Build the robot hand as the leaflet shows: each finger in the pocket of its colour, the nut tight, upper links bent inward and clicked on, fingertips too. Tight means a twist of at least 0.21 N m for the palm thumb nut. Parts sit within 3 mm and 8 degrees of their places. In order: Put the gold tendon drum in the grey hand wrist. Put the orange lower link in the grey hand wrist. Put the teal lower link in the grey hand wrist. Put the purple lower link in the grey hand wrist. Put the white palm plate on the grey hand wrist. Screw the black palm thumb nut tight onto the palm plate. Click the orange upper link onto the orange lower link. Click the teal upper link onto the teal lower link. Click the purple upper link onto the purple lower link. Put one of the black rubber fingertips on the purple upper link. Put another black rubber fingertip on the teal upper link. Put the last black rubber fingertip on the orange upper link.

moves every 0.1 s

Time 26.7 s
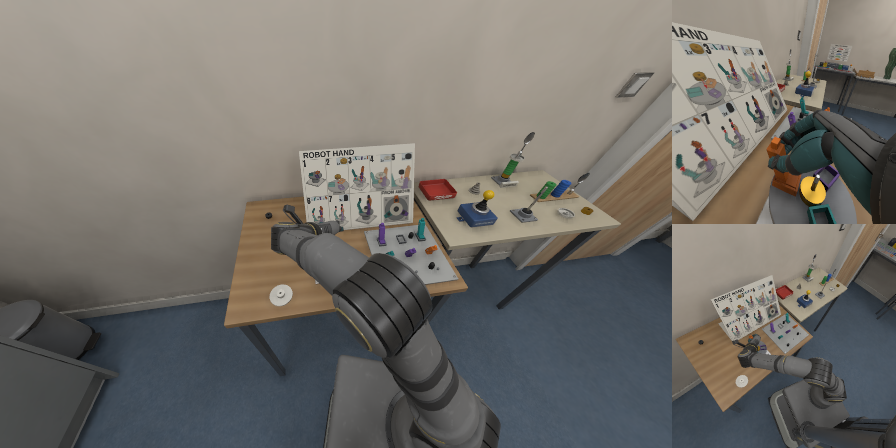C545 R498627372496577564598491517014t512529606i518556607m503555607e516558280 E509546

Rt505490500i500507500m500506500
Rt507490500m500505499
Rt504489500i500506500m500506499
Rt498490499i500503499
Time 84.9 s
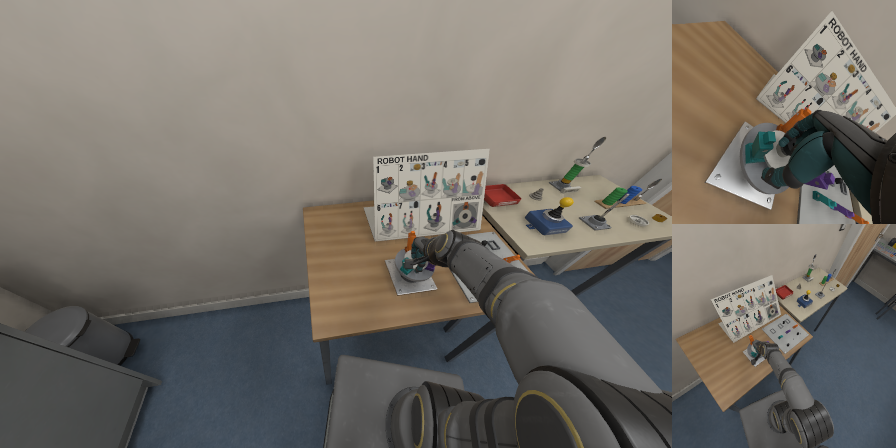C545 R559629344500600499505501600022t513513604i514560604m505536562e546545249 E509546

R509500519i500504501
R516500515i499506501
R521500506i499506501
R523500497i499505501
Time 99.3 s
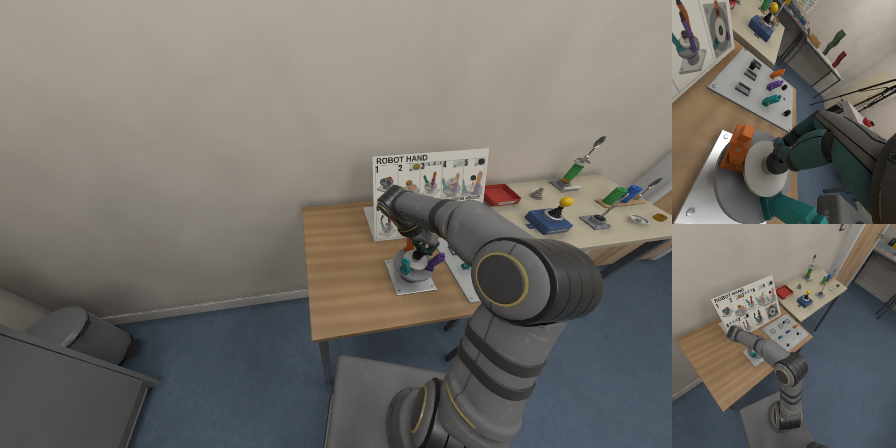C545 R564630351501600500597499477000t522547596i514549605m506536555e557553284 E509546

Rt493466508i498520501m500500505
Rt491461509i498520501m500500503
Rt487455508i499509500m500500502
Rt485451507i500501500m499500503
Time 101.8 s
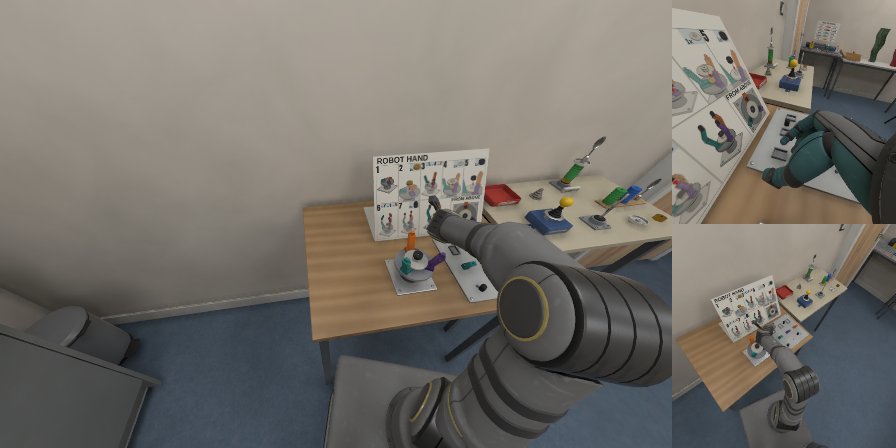C545 R590625370495579561600503505025t512513604i512565605m505536563e556547272 E509546

R524518514515491500500e544511504
R515517511510493501500e569520496
R512501509510496501500e576525483
R512487508511497501500e560523480
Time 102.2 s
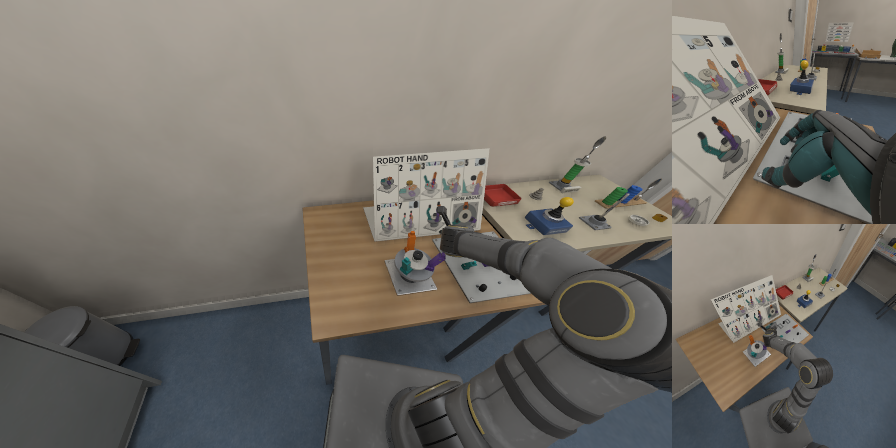C545 R595629373490572569599502513025t513514605i512565605m505536563e573552272 E509546

R512485506511498500500e540518483
R510493505508498500500e526514491
R507498505506498500500e519511495
Re512508498
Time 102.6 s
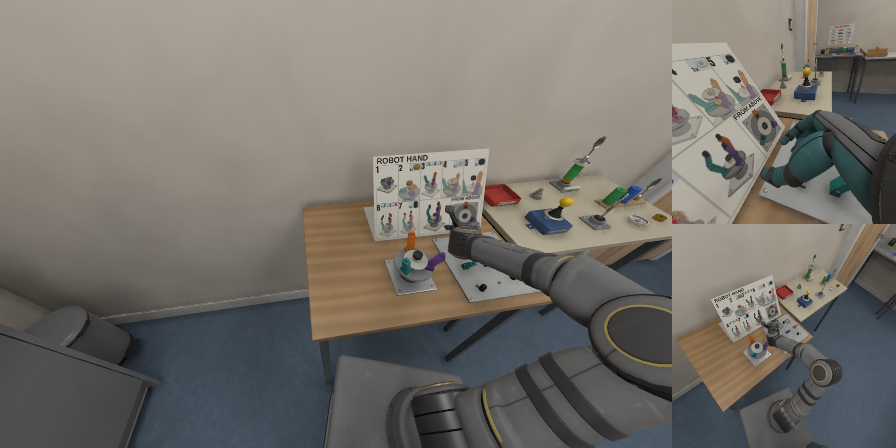C545 R598626375488565575599501515025t513514605i512565605m505536563e584558267 E509546

hold
hold
hold
B500499500
B498492500
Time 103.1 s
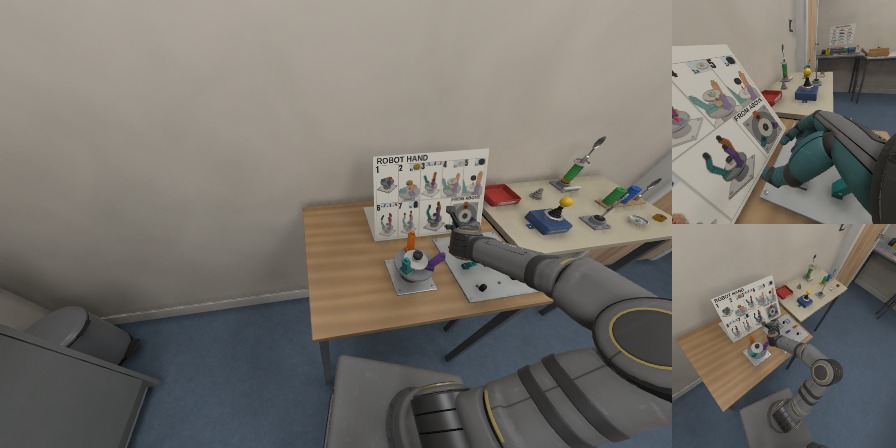C545 R598626376488564576599501515025t513514605i512565605m505536563e586559267 E509546

B495480500
B491466500
B488454500
R502500499 B486446500
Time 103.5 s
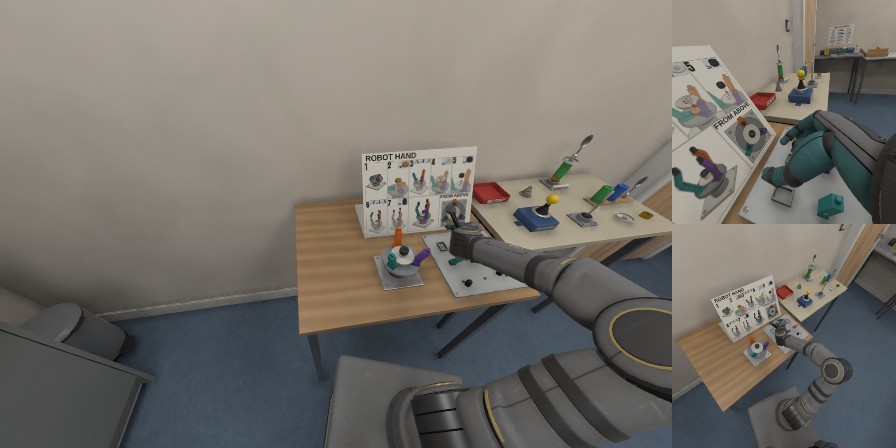C545 R598626375488564575599501515025t513514605i512565605m505536563e586558267 E509546

B484441500
B484439499
B485442499
B486448500
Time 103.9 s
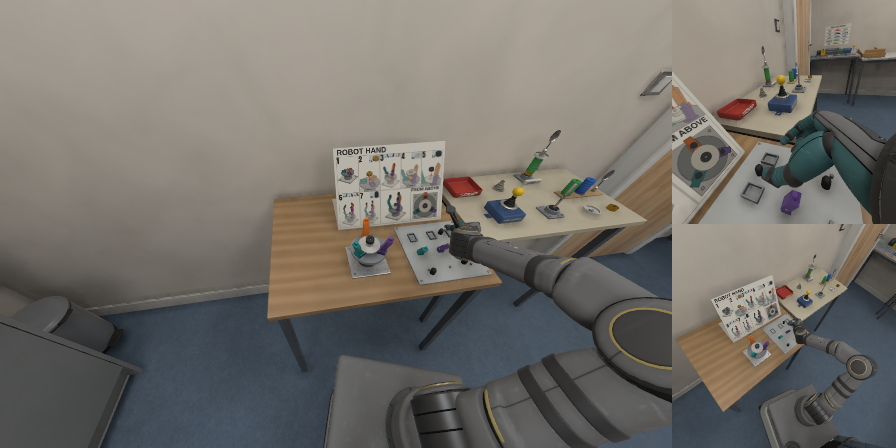C545 R598626376488564576599501515025t513514605i512565605m505536563e585559267 E509546

B488456500
B492467500
B496481500
hold
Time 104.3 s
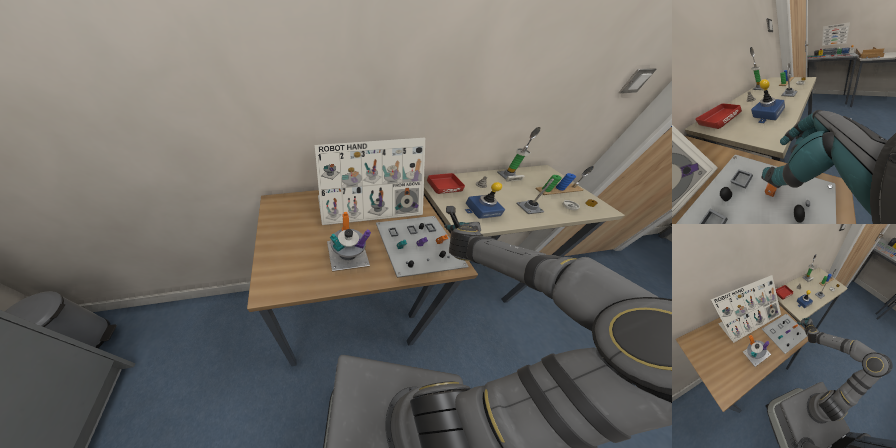C545 R598626376487564576599501515025t513514605i512565605m505536563e585559267 E509546

hold
hold
hold
Rt500501500i504499500m500496500
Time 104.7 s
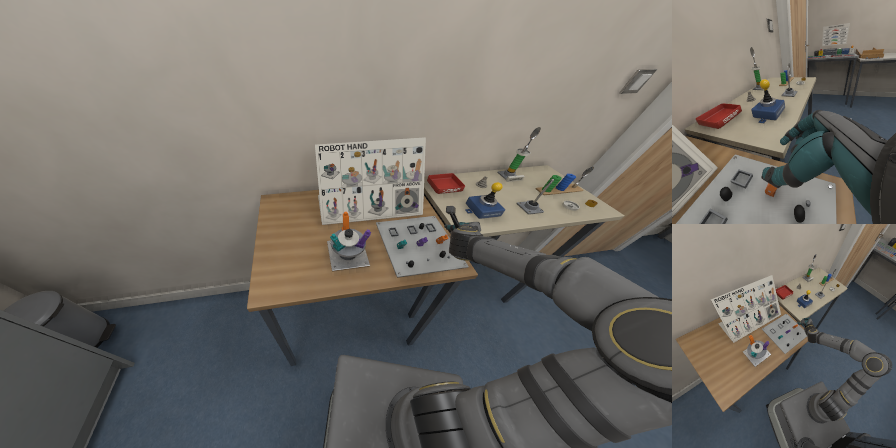C545 R598626375488564575599501515025t513514605i512565605m505536563e586559267 E509546

Rm500500504
Rm500502506
Ri503500500m499502506
Ri502500500m499503506
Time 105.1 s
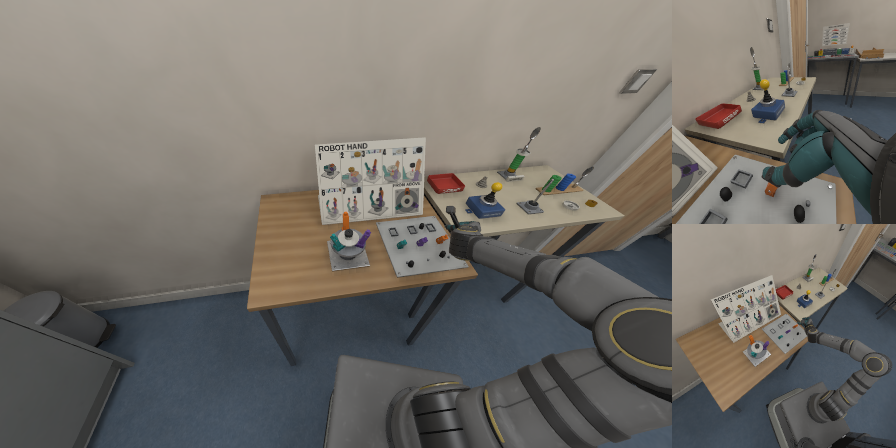C545 R598626375488564575599501515024t513514605i517564605m505537568e586559267 E509546

Ri501500500m499503506
Rm500503506
Rm500504506
Rm500504506
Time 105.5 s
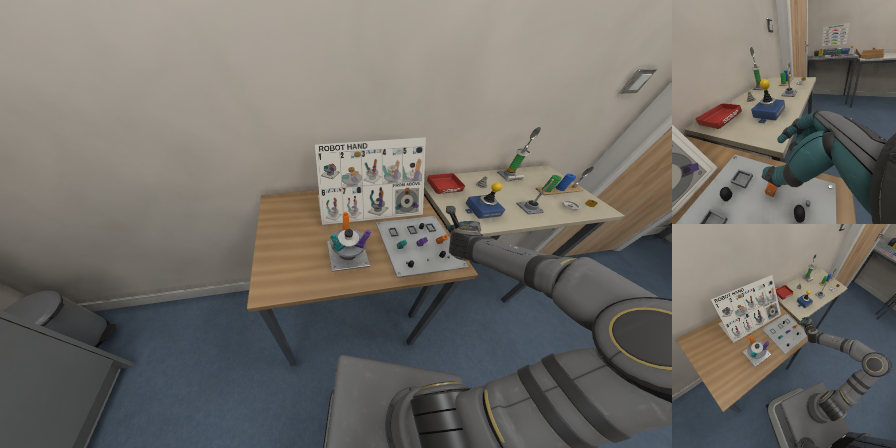C545 R598626375488564575599501515025t513514605i518564605m504540575e586559267 E509546

Rm500504506
Rm500505506
Rm500505505
Rm500506505
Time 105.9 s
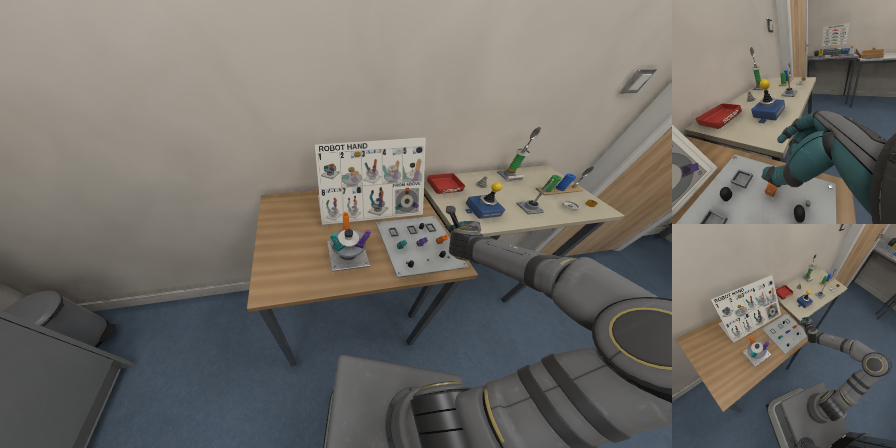C545 R598626375488564575599501515028t513514605i518564605m504545582e586559267 E509546

Rm500506505
Rm500495501
Rm500502503
Rm500503504
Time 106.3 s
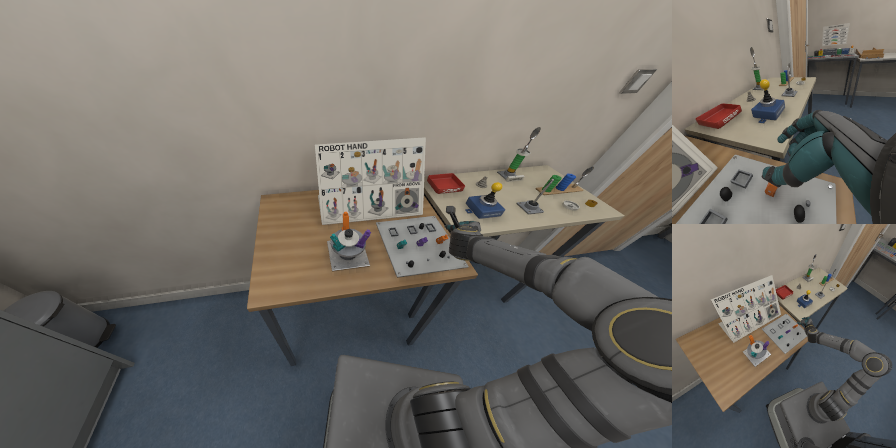C545 R598626375488564575599501515028t513514605i518564605m504546586e586559267 E509546

Rm500507505
Rm500504504
Rm500503503
Rm500502503
Rm500502503
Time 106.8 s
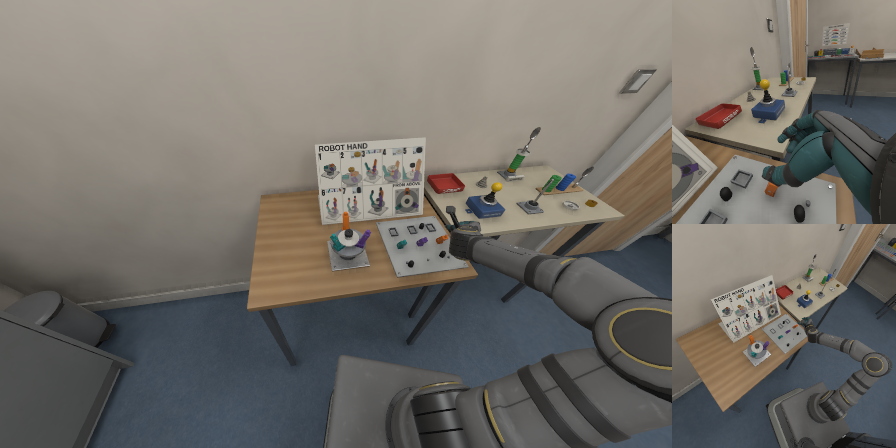C545 R598626375488564575599501515032t513515605i518564605m504554593e586559267 E509546

Rm500501503
Rm500501503
Rm500502503
Rm500502503
Rm500502503
Rm500502503
Rm500496501
Rm500503502
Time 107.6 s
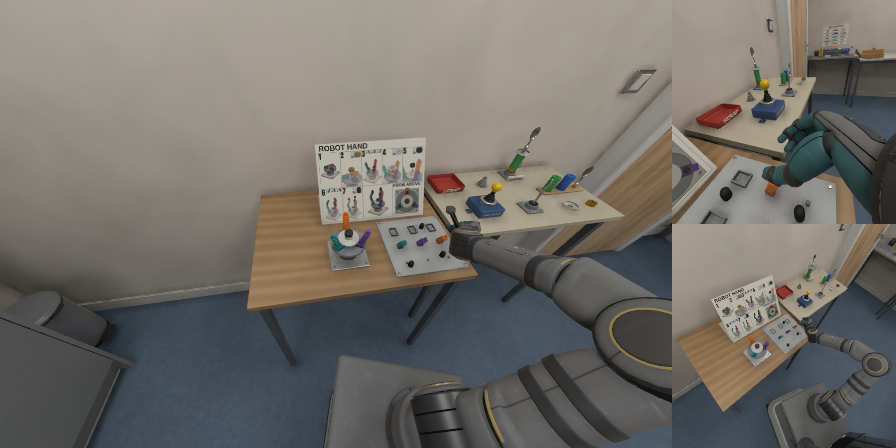C545 R598626375488564575599501515033t513515605i518564605m504556600e586559267 E509546

Rm500504503
hold
Rm500504502
Rm500503502
Rm500503502
hold
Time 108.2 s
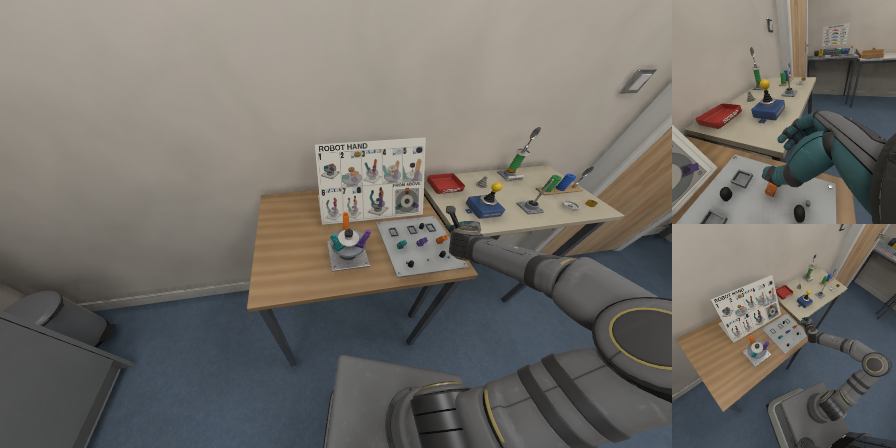C545 R598626375488564575599501515037t513515605i518564605m504564605e586559267 E509546

hold
hold
R500507498502502500500e519515498
R500514496504504499500e537532497
R500521493507507499500e555557495
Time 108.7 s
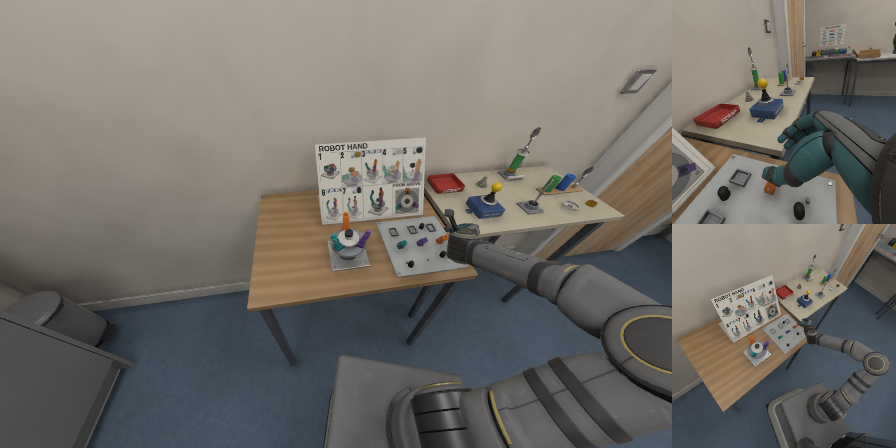C545 R598629375490563577599500513037t513515605i518564605m504564605e590562267 E509546

R500524493509508498500e558574496
R501532499503502499500e550578497
R502540508496495501500e536573502
R501545517493493501500e520556513
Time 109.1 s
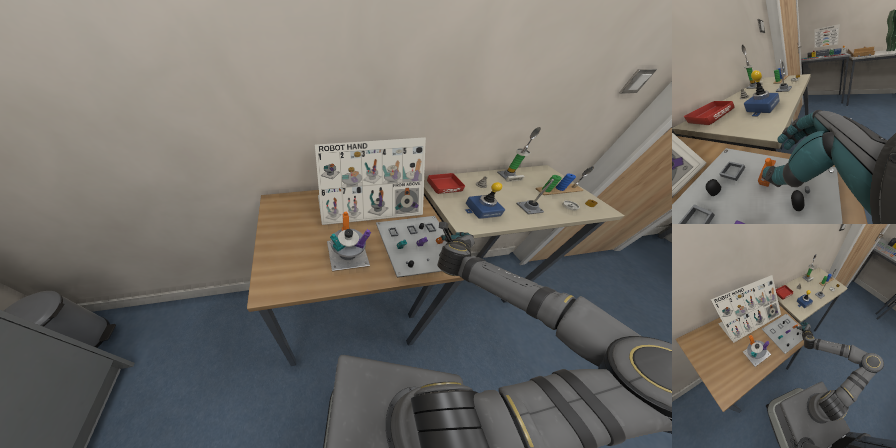C545 R598639375491562578599499512037t513515605i518564605m504564605e607585266 E509546

R499545522495494501500
R498536522
R497526519499499500500
R498514512
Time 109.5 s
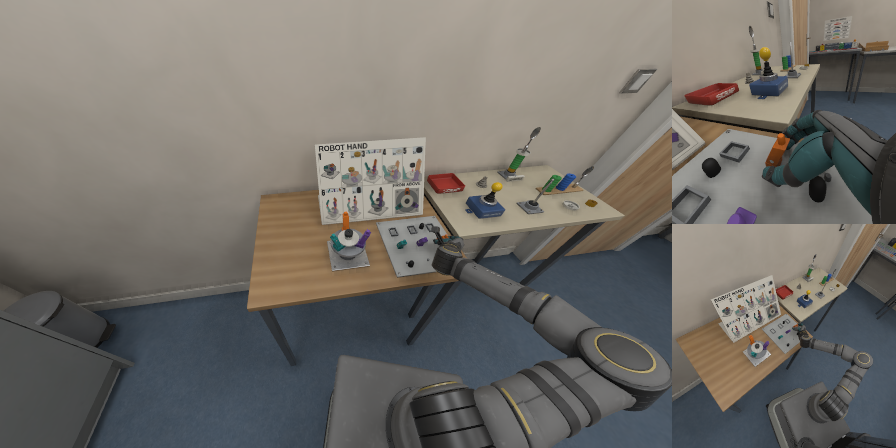C545 R598651382488564576599500515037t513515605i518564605m504564605e609596273 E509546

hold
hold
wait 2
Rt500510500i501495501m499495501
Rt499509501
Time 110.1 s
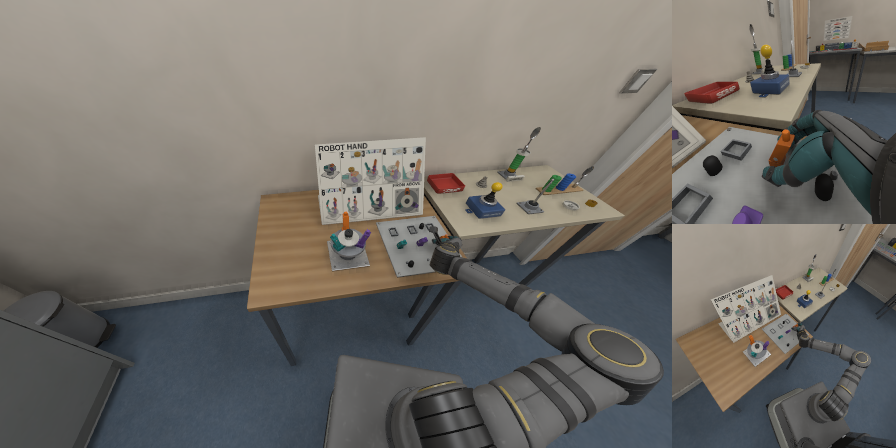C545 R597652382488564576599500515035t513516605i518564605m504563605e609598275 E509546

Rt499509501i501495501m499495501
Rt500510500i500495501m500495501
Rt501509499i500495500m500495501
Ri500494500m500495501
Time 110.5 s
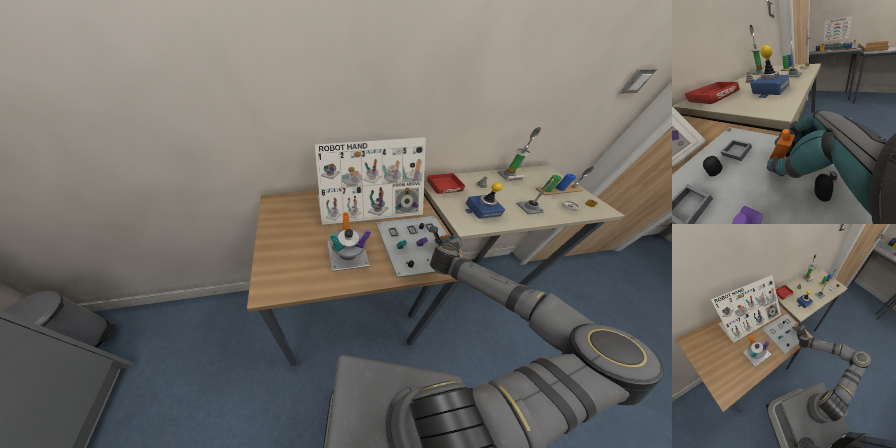C545 R597652382488564576599500515018t512527605i519557607m503557607e609597275 E509546

Rt501512497i499493499m500495501
Rt501515496i499493499m500494500
Rt501516495i499492498m500494500
Rt500516495
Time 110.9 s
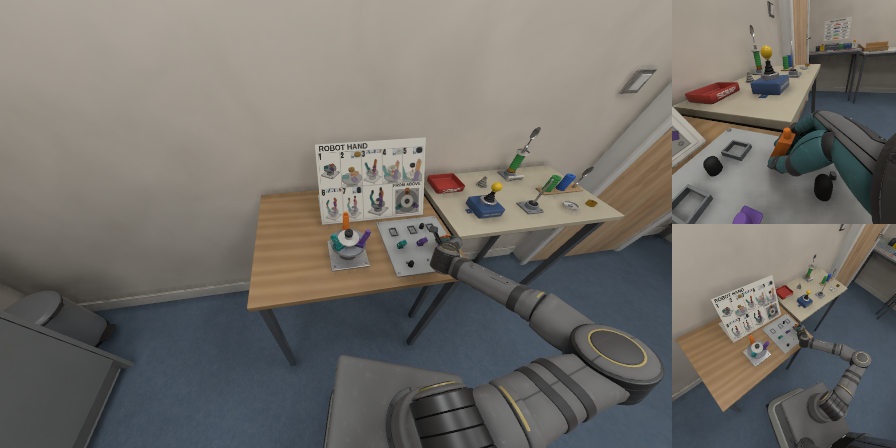C545 R597651382488564576599500515015t513528605i518555607m503555608e609597275 E509546

Rt500516495
hold
hold
R500492501
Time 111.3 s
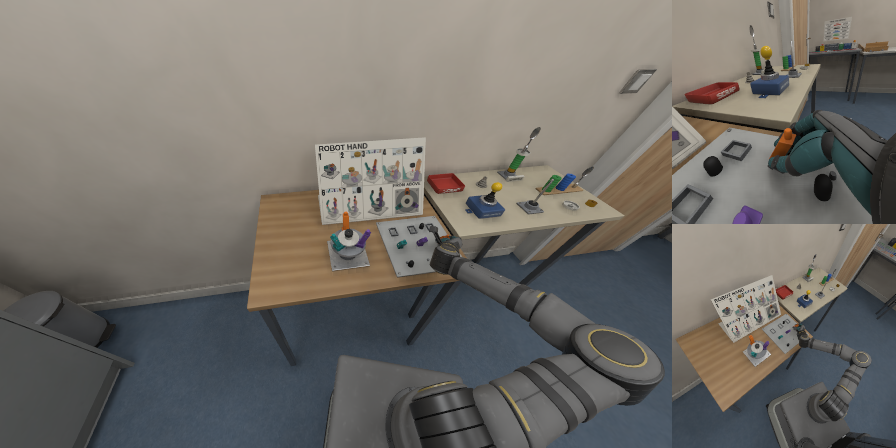C545 R597651382488564576599500515014t512528605i518555607m503555609e609597275 E509546

R497481501
R484470503500499499500
R466465503500499497500t502506499
R445466506499498494500t503508498
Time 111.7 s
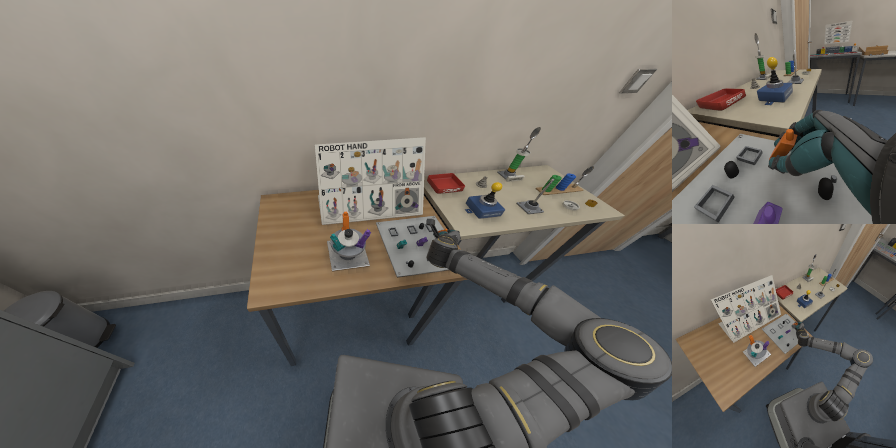C545 R591642383489564576599498516015t512528606i518555607m503555609e607593275 E509546

R431469508499498491500t504509498
R422471509499497488500
R419472509500497487500t501511497m500495499e465487550
R419473508500497489500t499512497e460490549
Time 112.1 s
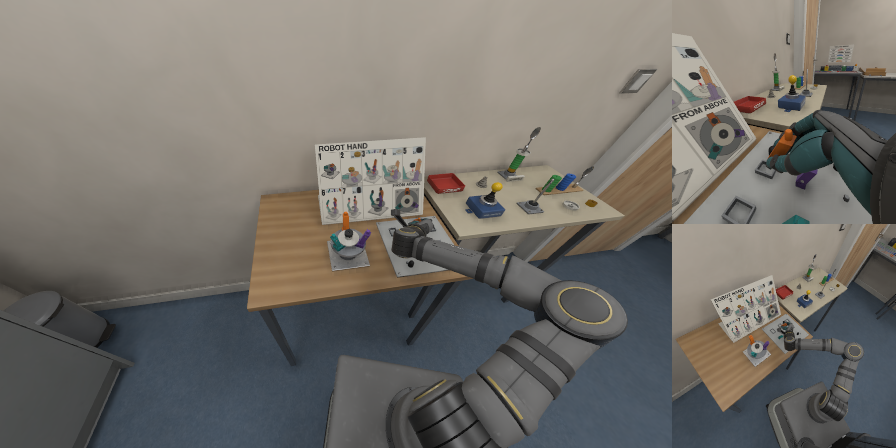C545 R567633386495566575597486519015t514527606i518555607m503554609e599587288 E509546

R419473507500498492500e457493547
R420472504500500498500
R420471500500501504500
R421470497500502510500
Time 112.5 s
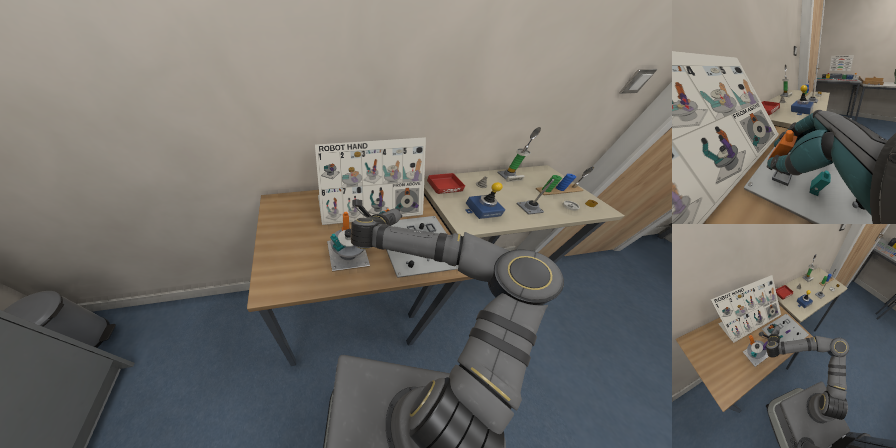C545 R541624387496566575597484519015t513527606i518555607m503554609e585585303 E509546

R423470495500503514500e455500528
R428472495500502514500e455502525
R437477496500502511500e457502520
R452487498500501507500e464502515
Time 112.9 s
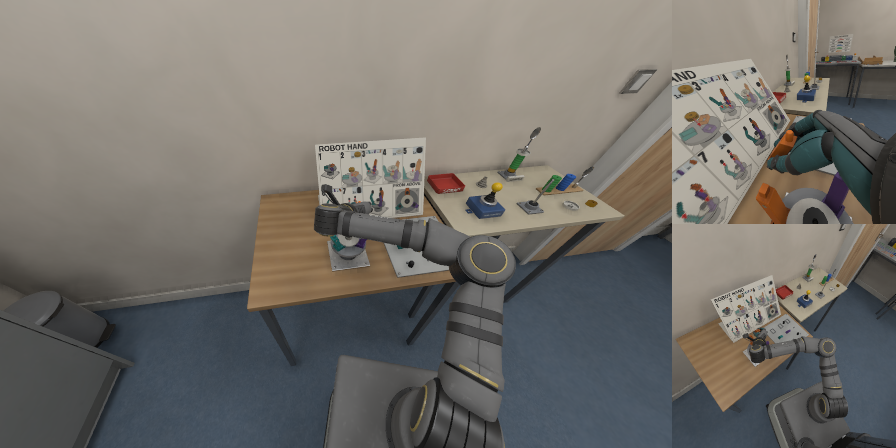C545 R517615385489565575599498516015t513527606i518555607m503554609e570585311 E509546

R468496499
R483502500
hold
hold
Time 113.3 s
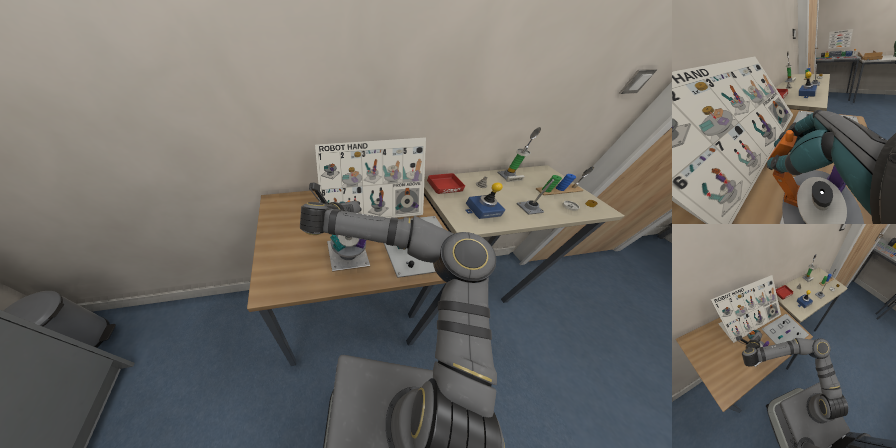C545 R511615385488565575599500516015t513527606i518555607m503554609e563585314 E509546

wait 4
R502499499
hold
hold
hold
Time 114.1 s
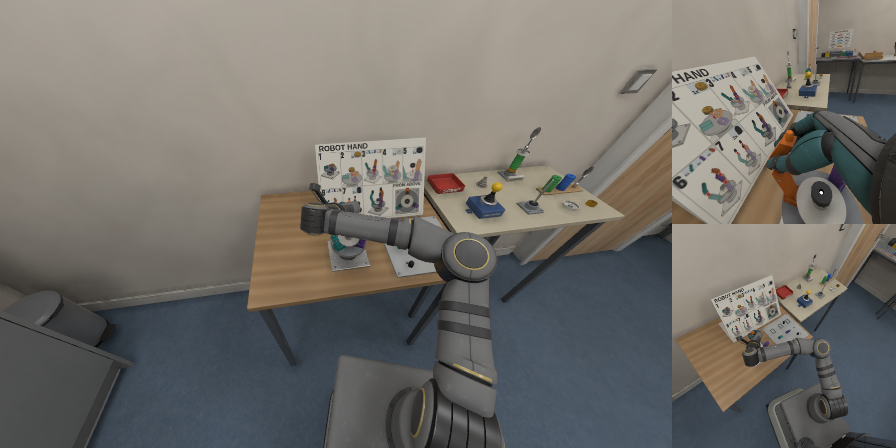C545 R511615385488565575599500516015t513527606i518555607m503554609e564585314 E509546

hold
R500500500499500498500
R499500500497500495500
R499501500494500493500
R499501500493500491500
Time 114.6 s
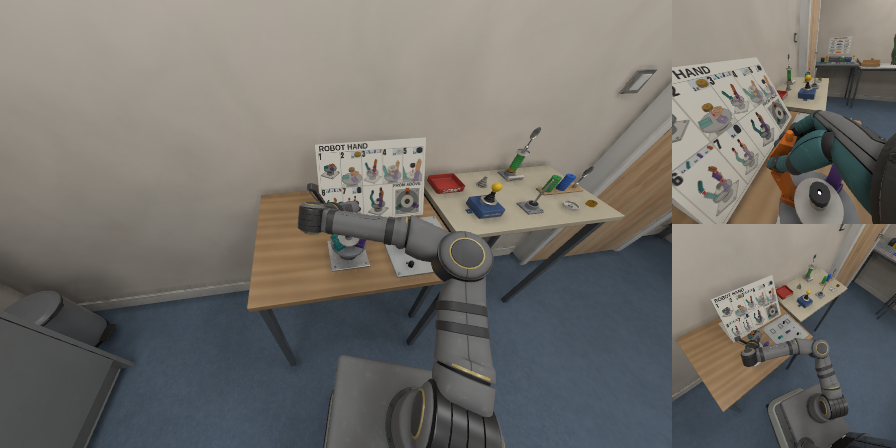C545 R511616385491568573599495516015t513527606i518555607m503554609e562585314 E509546

R500502501494500492500
R500504501
R501505500
R501506500
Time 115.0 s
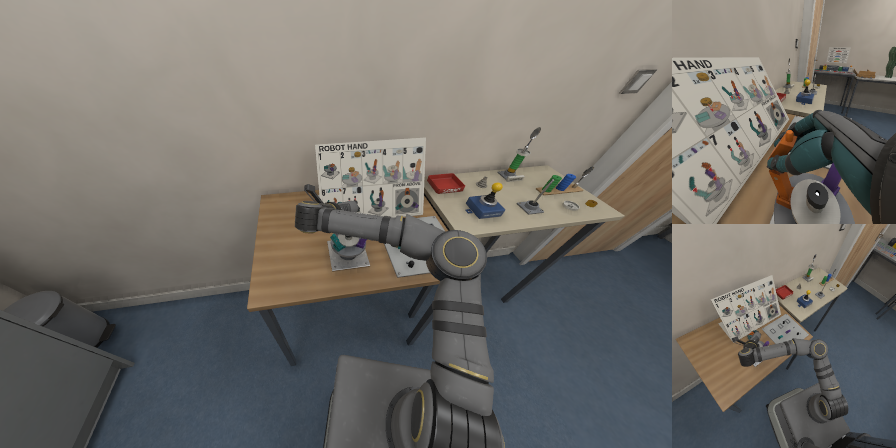C545 R511617385496571570598490516015t513527606i518555607m503554609e559584314 E509546

R501506500
R501506500
R500505500
hold
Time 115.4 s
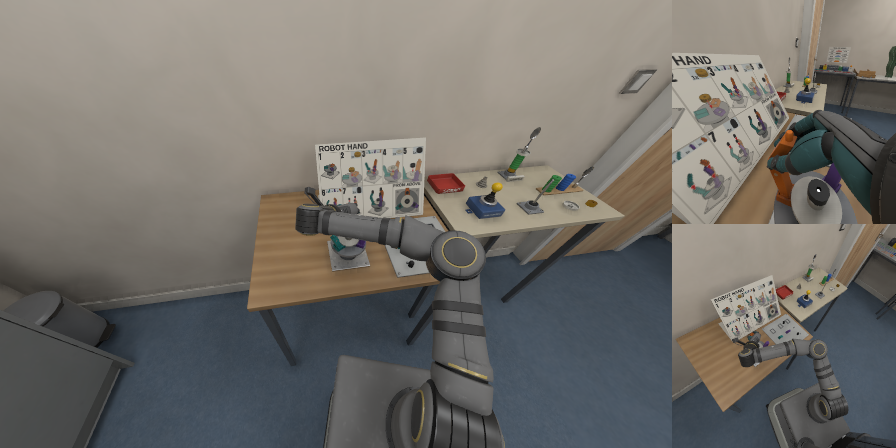C545 R511619385496571570598490516015t513527606i518555607m503554609e559585315 E509546

hold
hold
R501500500499500500500t500506498
R501501500t501510496
Rt500511495
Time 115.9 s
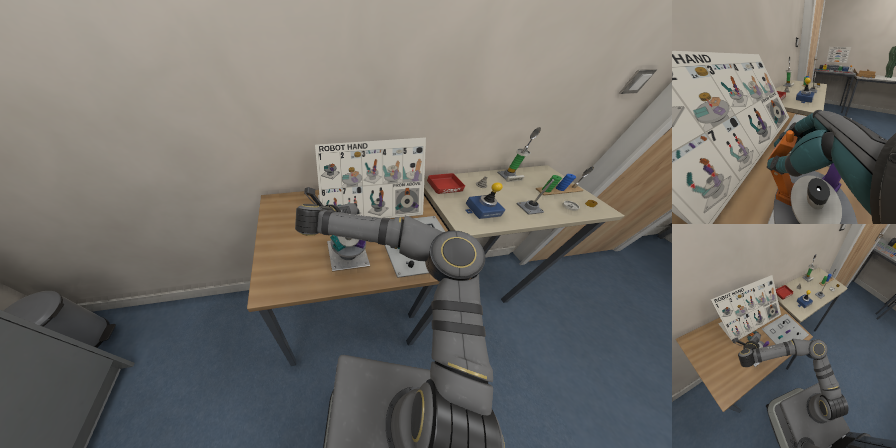C545 R511620385496572569598490516015t513527605i518554607m503554609e559585315 E509546

Rt500514495
Rt500518493m500495499
Rt501521492
hold
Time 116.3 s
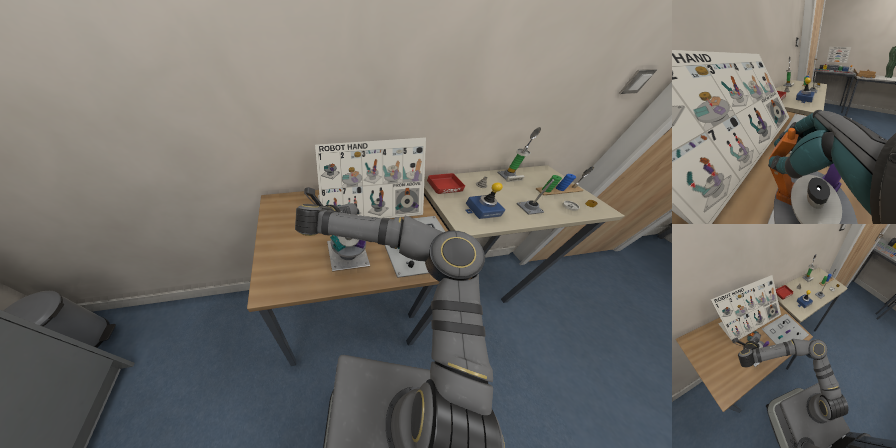C545 R511620385496572569598490517014t512529604i518556607m502555610e559585315 E509546

hold
Rt503515496i500488497m501493496
Ri499485496m501490496
Rt503516496
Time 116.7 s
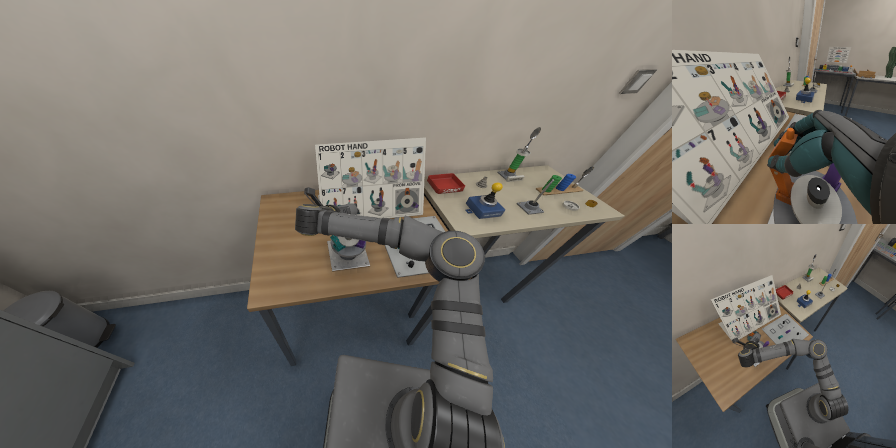C545 R511620385496572569598490516014t513528605i518555607m503554609e559585315 E509546

Rt502517495i499487497m501492497
Rt501519494
Rt500519494
hold
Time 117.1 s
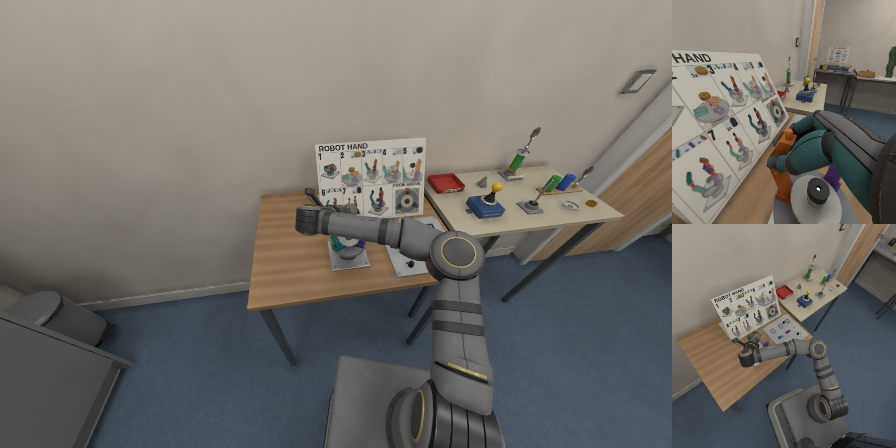C545 R511620385496572569598490517014t513528606i519554607m503554609e559585315 E509546

hold
hold
R501502501498499500500
R501504502496498500500
R501505502495497499500
